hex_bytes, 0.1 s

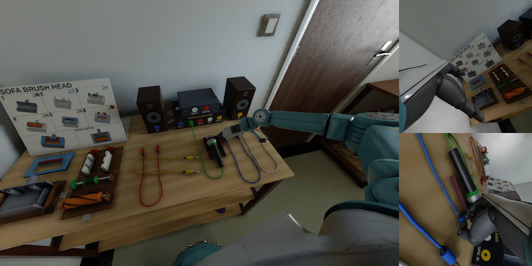R 130 523 455, -14 88 46, -96 -2 -27, 1, tips 18 36 107, 18 60 108, 6 43 74. L -478 113 74, 0 100 0, 39 0 -92, 96, tips 15 12 123, 21 -106 124, 4 -106 125. Base. Head -23 47. Camera 531, 0 73 68, 100 0 0

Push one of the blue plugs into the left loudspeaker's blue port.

8057FB7FC7F77FF7F6FF5800800800800800800800800800800800800800800800000800800800800800800800800800800800800800800
